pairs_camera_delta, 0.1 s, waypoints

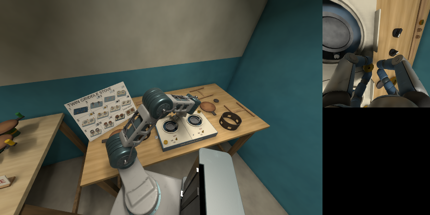R 118 45 883, -18 31 93, 43 -83 36, 24, tips 0 -27 157, 15 0 153, 0 16 153, -30 0 158. Base. Head -77 42. Camera 723, 0 -74 -67

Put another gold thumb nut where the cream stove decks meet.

position x=+0 y=+2 z=+2 rotation rx=-0.4 ry=-0.2 rz=+0.0 grip=-14 thumb thumb_x=+0 thumb_y=+8 thumb_z=-3 index index_x=+0 index_y=+0 index_z=+0 middle middle_x=+0 middle_y=+0 middle_z=+0 ring ring_x=+15 ring_y=+2 ring_z=-6 | base forward=+0 left=+0 turn_left=+0.1
